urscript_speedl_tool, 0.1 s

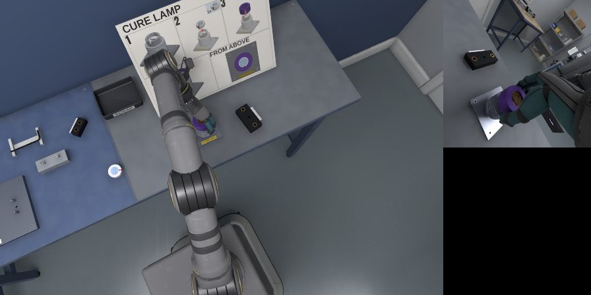R -60 825 333, 0 100 0, 73 0 -68, 59, tips 12 3 105, 18 75 106, 4 75 106. Base. Camera 904, 0 96 29, 100 0 0

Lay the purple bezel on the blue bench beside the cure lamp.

speedl(in_tool([0.000, 0.000, 0.000, 0.00, 0.00, 0.00]), a=5)
rq_move(72)
set_thumb([-0.001, 0.016, 0.000])
set_index([-0.010, -0.004, 0.000])
set_middle([0.000, -0.022, -0.001])
set_base([0.000, 0.000, 0.00])
